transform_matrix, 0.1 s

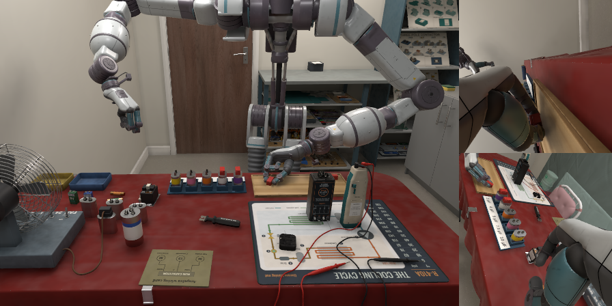R 374 -527 196, 1 -1 -100, 57 82 0, 10, tips 24 37 133, 26 80 136, 8 54 93. L 338 8 24, 81 -31 -50, 30 95 -10, 3, tips 21 -41 153, 24 -74 154, 9 -56 78. Base. Camera 1438 65 600, -90 -18 -39, -19 98 -1
right matrix: -0.823 0.568 0.010 0.374 0.568 0.823 -0.005 -0.527 -0.011 0.001 -1.000 0.196; gripper: 0.010; thumb: 0.024 0.037 0.133; index: 0.026 0.080 0.136; middle: 0.008 0.054 0.093
left matrix: -0.500 0.299 0.813 0.338 0.070 0.949 -0.306 0.008 -0.863 -0.096 -0.495 0.024; gripper: 0.003; thumb: 0.021 -0.041 0.153; index: 0.024 -0.074 0.154; middle: 0.009 -0.056 0.078
base: 0.000 0.000 0.000

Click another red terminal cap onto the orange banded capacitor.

right index: 0.026 0.079 0.136; middle: 0.008 0.054 0.092
left matrix: -0.502 0.298 0.812 0.338 0.071 0.950 -0.305 0.008 -0.862 -0.096 -0.498 0.024; gripper: 0.000; thumb: 0.024 -0.051 0.150; index: 0.025 -0.064 0.151
